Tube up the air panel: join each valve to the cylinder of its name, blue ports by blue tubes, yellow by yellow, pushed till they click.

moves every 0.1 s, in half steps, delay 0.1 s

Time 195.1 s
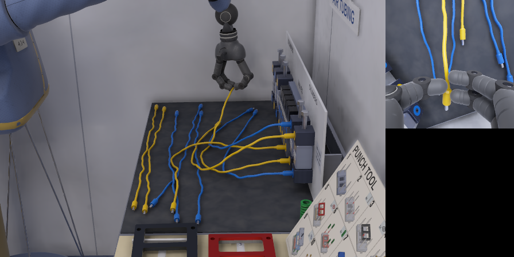C524 R529676739509600499418508557002t500485658i515507660m485512659e473549649

R495488436493534494500e497494470
R497492437493534494500
R498494439490534493500
R499496441491534495500
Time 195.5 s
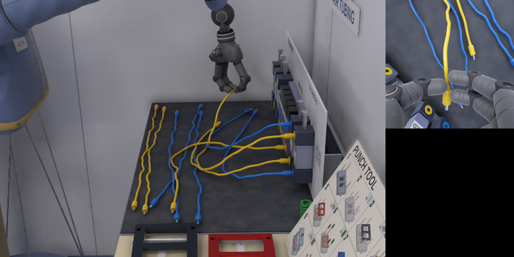C524 R529674722513599491439516577002t500485658i515507660m485512659e471547640

R499496441491534495500e499498489
R501500440491534495500e493480503
R503500439489534496500e492478510
R504504437489534496500m500497499e499496503
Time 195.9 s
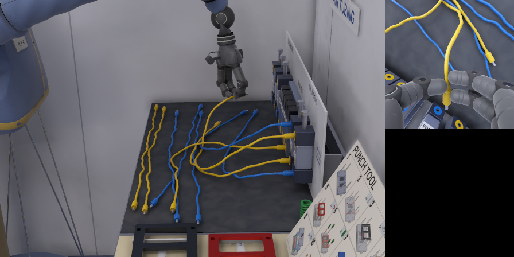C524 R529674710513598482458522588002t500485658i515507660m485511659e470544638

R507506435489534496500e504510494
R510510431490532498500e504510500
R511512429490534498500t500506497e499496512
R517514426490534498500e501502513
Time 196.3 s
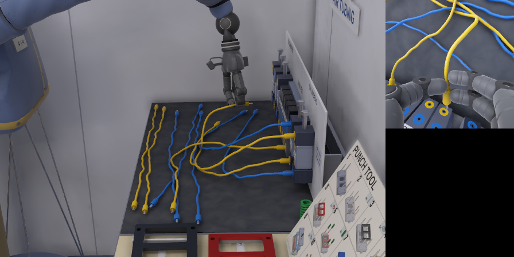C524 R531676695509596472482529594001t500485659i515507660m485511659e470543637

R519520423489532501500e509524500
R528532417492522502500m500497499e513538481
R536538417496510500500e512538473
R539536431e511536477
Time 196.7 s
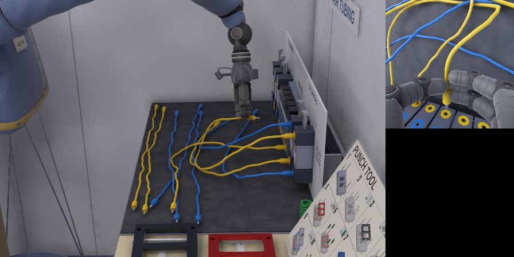C524 R535681677502594465503535594001t500485659i515507660m485511659e471546635

R535534451e513536490
R532526470e513534499
R528524480e514544496
R521518488e512540497
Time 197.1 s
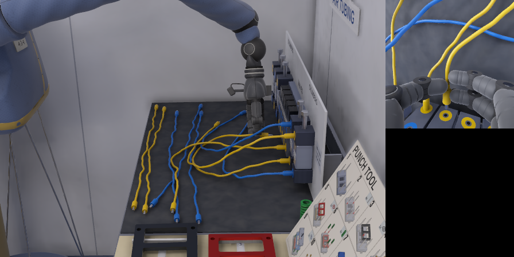C524 R545690665501593464504536593001t500485659i515507660m485511659e473554631

R515512493
R506502499
hold
hold
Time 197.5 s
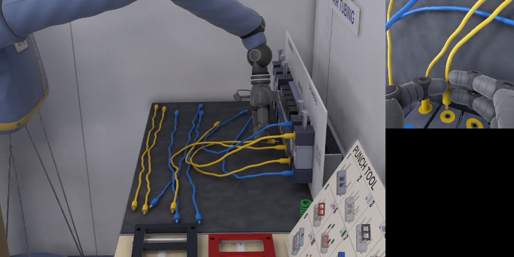C524 R548692663502593464505536593001t500485659i515507660m485511659e474557631

R498498501
hold
hold
hold
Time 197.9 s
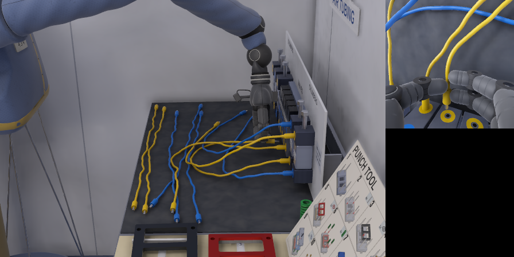C524 R548692663502593464505536593001t500485659i515507660m485511659e474557631

R504492505499494498500
R509490505498490496500
R509492505499492498500
R510496502
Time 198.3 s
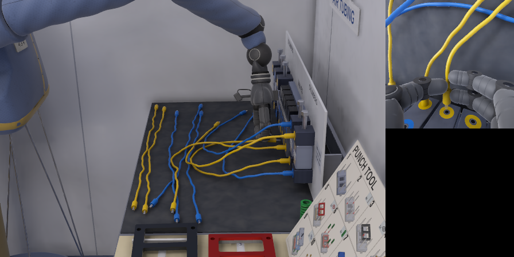C524 R549692663505593464501536593001t500485659i515507660m485511659e474556631

R509500500
R504502500
R504502498
R504502498
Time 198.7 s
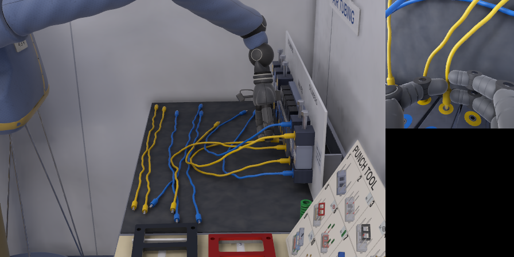C524 R551692663505593464500536593001t500485659i515507660m485511659e474557632

R504502500
R505500502
hold
hold
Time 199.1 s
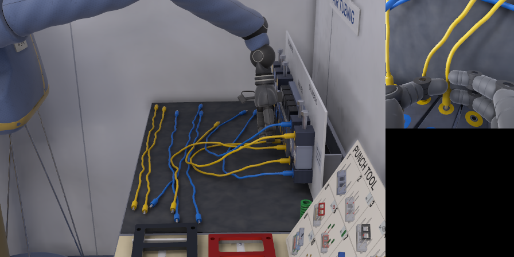C524 R552693663505593464500536593001t500485659i515507660m485511659e474558633

R504496500t500507496i500494497m500496498
R511494499t500511494i500491495m500493497
R513494500t500513492i500489494m500491496
R513496500t500513492m500490495
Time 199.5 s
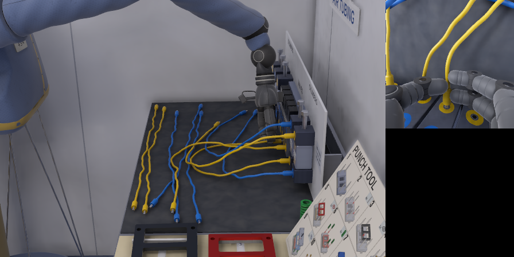C524 R553693663505593464500536593000t500486659i515507660m485511659e475558633

R515496500
R518496501i500490494
R521496502
R518496501m500489495
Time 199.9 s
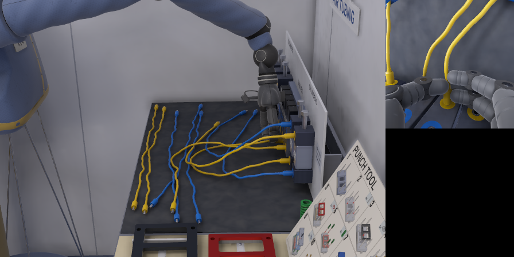C524 R555693663505593464500536593000t500487658i515506660m485511659e475559634

R520496500
hold
hold
R513496500
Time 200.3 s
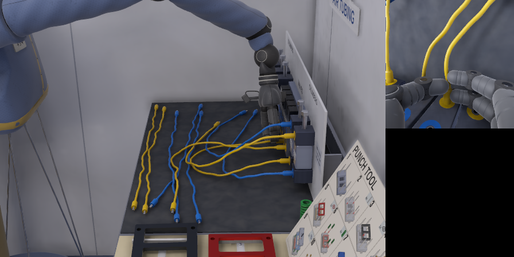C524 R555693663505593464500536593000t500487658i515506660m485511659e475560635

R505496502
R499498503
R493498503
hold
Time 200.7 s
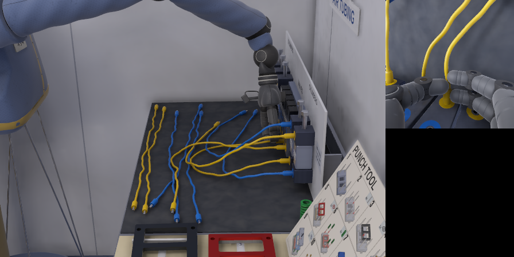C524 R555693663506593464500536593000t500487658i515506660m485511659e475560634

R495498503t500513492
R495498503500500500500
Rt500511493i500491495m500491496
hold
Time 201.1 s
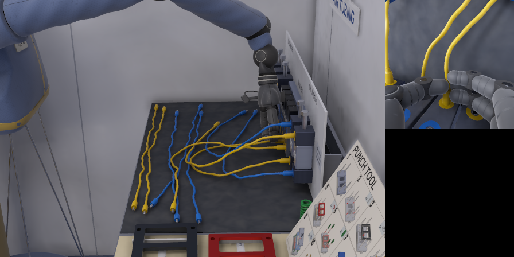C524 R555693663506593464500536593000t500487658i515506660m485511659e475559633

R496498502t500507495i500496496m500496497
R499498503t500498499i500507499m500504500
R499496503t500492500i500514500m500509501e503506512
R497492503t500491500i500514500m500510501e502502508
R491480509t500492501i500510501e498492505
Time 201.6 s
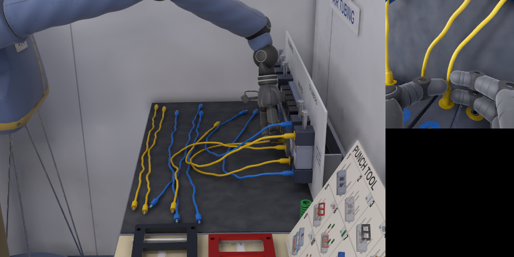C524 R555693663505593464500536593011t500482658i515515659m485516660e475558634

R484468512t500497500i500504500m500503500
R473448513i500501500
R460436510500502500500t500501500
R443430500503510501500
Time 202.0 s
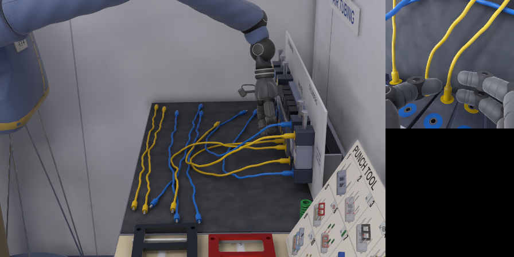C524 R551685665506593464500536593021t500477658i515521660m485521660e472550631

R429432489505520502500e475456452
R425444475507528501500e474460444
R427460470507532501500e470456450
R430474464509536500500e472468445
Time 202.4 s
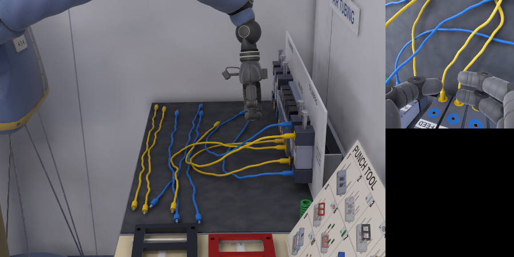C524 R538673662502594467512533594020t500478658i515521660m485521660e467542622

R434480462509536500500e474486430
R435488460509536500500
R438492461508536498500
R442496461508536498500
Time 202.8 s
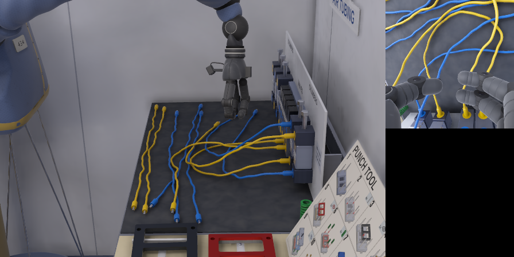C524 R523669654495596473537527589020t500478658i515521660m485521660e460536606

R445498462508536498500
R444500460506536499500e471516423
R445502462505536497500e467514425
R447502463506534495500e464518422
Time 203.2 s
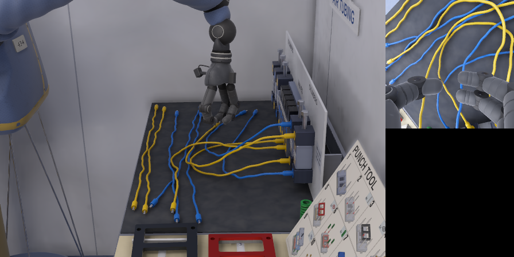C524 R511669645491598480560521577020t500478658i515521660m485521660e453538588

R447504461506534495500e459520420
R446506459506536495500e457522421
R446508459505534496500
R448510458505534496500
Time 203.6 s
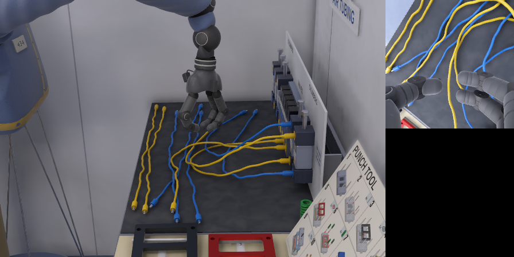C524 R498670636491599488581514557020t500478658i515521660m485521660e440542566

R448512458505534496500
R446514459504534494500
R443516458504536494500e440526427
R444518455503536492500
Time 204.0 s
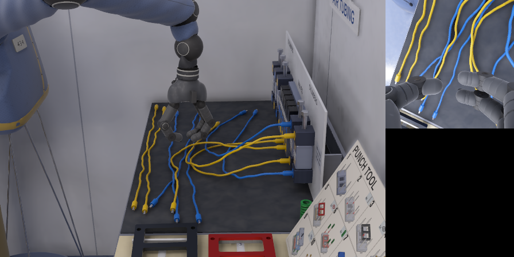C524 R488673627493599493592509537020t500478658i515521660m485521660e432547554

R442520452503534492500
R439524449501534493500
R435530446501532493500
R432536443500526496500
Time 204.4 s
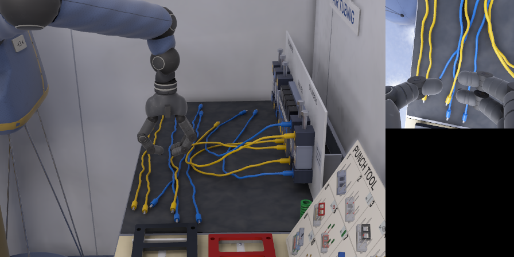C524 R473679615498600496600502508020t500478658i515521660m485521660e413557535

R431542442501518497500
R440544451499510498500
R453542460
R468538473
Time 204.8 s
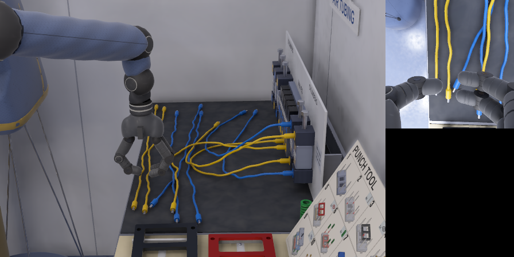C524 R461688604500600497600500497020t500478658i515521660m485521660e401565526

R476534482
R485526492
R494518496
hold
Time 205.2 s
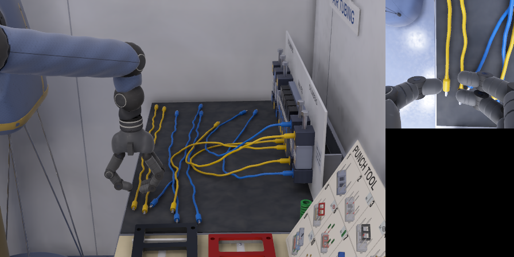C524 R456696600500600496600500497020t500478658i515521660m485521660e396572522

R498500501
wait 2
R499496503
hold
R500496504
hold
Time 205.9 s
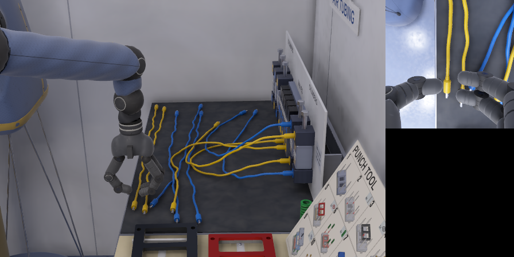C524 R456697599500600496600500497020t500478658i515521660m485521660e396572522

hold
hold
R495506504500498500500
R494516505500496500500
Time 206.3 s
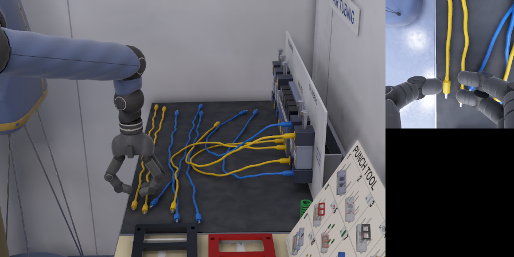C524 R456698600500600496600500497020t500478658i515521660m485521660e397572522

R495522503500496500500
R496524502
R497522503
R497518503
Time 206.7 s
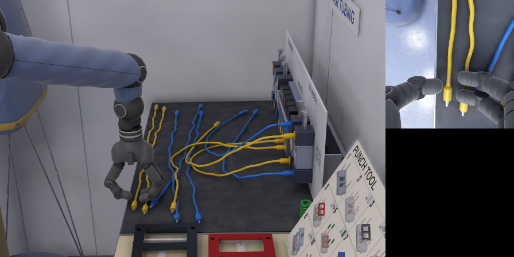C524 R455703600500600497600500499020t500478658i515521660m485521660e398574522

R496510502
hold
Ri500500501m500501502
hold
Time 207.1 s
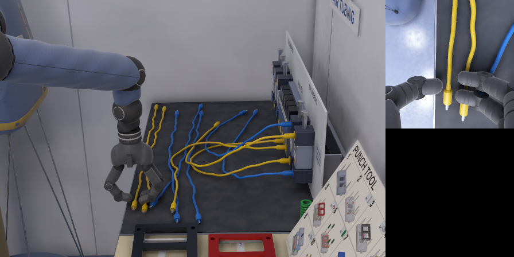C524 R455704600501600496600499499020t500478658i515521660m485520659e398575522

Ri500499501
Rm500501502
R498506501501500502500t500505500i500495500m500497501
R496506500499500494500i500495500m500496501
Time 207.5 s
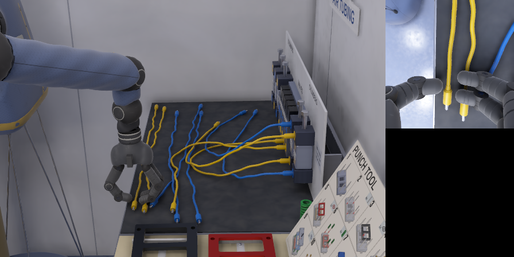C524 R455704600502600496600498499019t500478659i515520660m485520659e398576522

R493506499501498488500i500495500
R493506499501498493500t500503500i500495500m500496501e470528483
R496506500t500503500i500495500m500496500e487528491
R496504502t500503500i500501500m500495500e492524493
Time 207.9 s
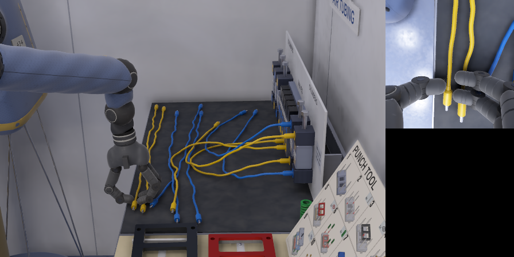C524 R455705600509600497600491500008t500484658i515516660m485514660e393580519

Rt500503500i500501500m500496500e496518495
R494502501t500504500m500499501
R496498502t500504500m500501501
R496492502t500500499m500499500
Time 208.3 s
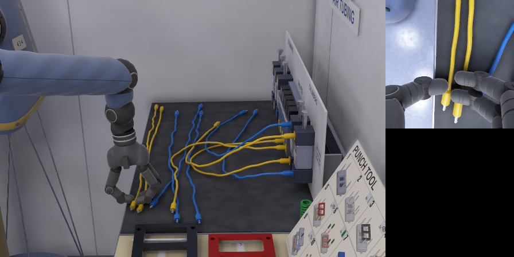C524 R455704600508600497600492500005t500487659i515517659m485512660e392582519

R498484501t500501498i500498500m500497499
R498474501t500503497i500496499m500495498
R499466503t500502498i500497499m500497499
R499460503i500499500
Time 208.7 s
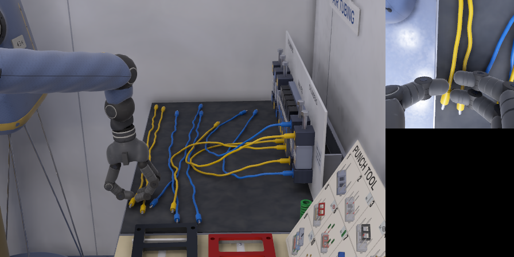C524 R455700600508600497600492500003t500487658i515514659m485511660e391580519

R499460503t500501500
R496474502
hold
hold
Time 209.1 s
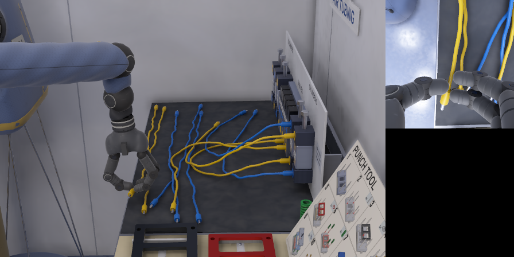C524 R455695600508600497600492500003t500487658i515514659m485511660e390579518

hold
hold
hold
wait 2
R498512501
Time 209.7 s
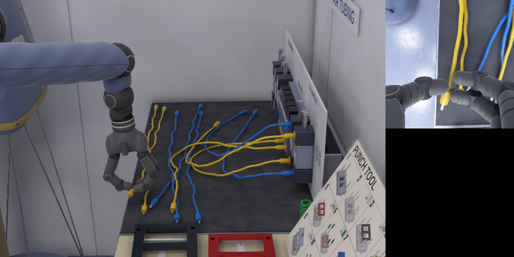C524 R455695600508600496600492500003t500487658i515514659m485511660e390579518

R498526501
R498532501
R499530503e502510499
R496524502e499506498
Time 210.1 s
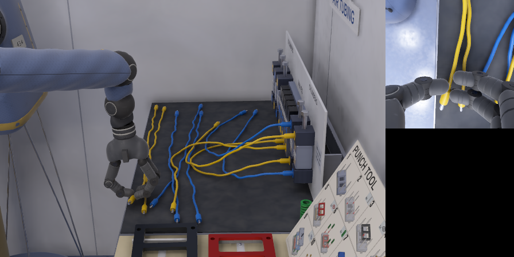C524 R455701600508600496600492500003t500487658i515514659m485511660e391581519

R499514503
R498506501
hold
hold
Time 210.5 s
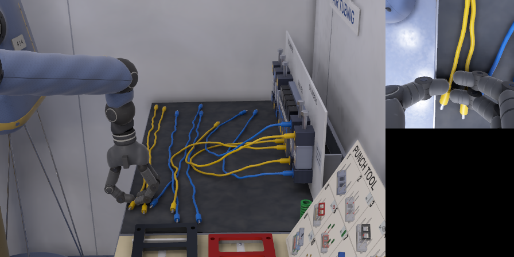C524 R455704600508600496600492500003t500487658i515514659m485511660e392581519

hold
Rm500499500
Rt500497500i500503500m500503500
Rt500492501i500506501m500508501
Rt500491501i500506501m500509500
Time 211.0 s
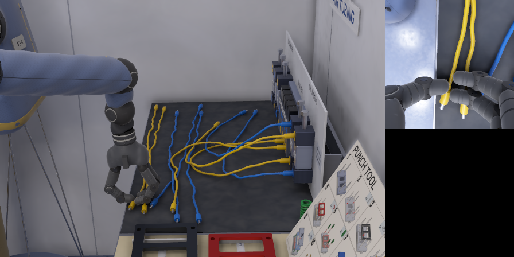C524 R455704600508600497600492500003t500487658i515514659m485511660e392582519

hold
Rt500497500
hold
hold
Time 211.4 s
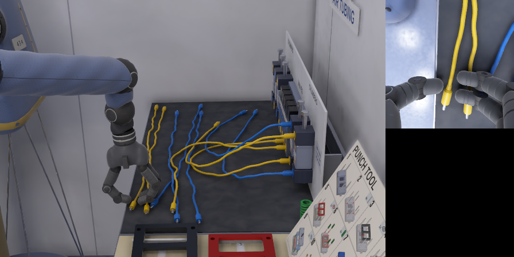C524 R455704600508600497600492500019t500479659i515520660m485520660e392582519

hold
hold
R499478503
R499462503
R497462503
